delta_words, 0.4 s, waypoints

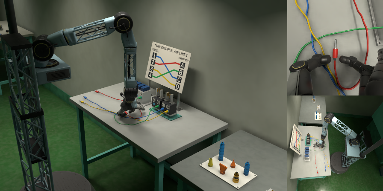R -121 1104 2125, -12 85 51, 84 -19 51, 22, tips 0 -23 157, 30 124 157, 0 22 160, -30 125 156. Base. Camera 1116, 0 41 91, 100 0 0

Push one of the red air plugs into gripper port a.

R right 1 up 1 tipaway 0 open 1t500499502i500500500m500500500r500499501 B500500500
